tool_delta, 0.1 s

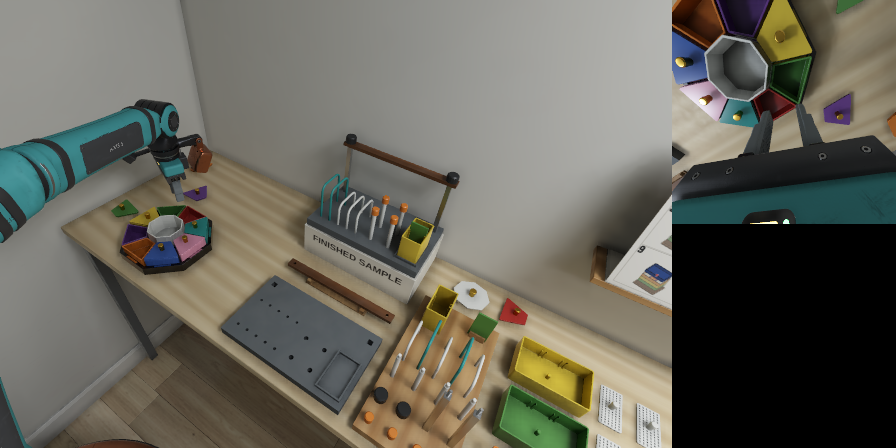R -403 649 799, 0 100 -1, -58 0 82, 33. Base. Camera 764, 5 68 73, 100 -7 0

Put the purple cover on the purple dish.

R458559510500500549503
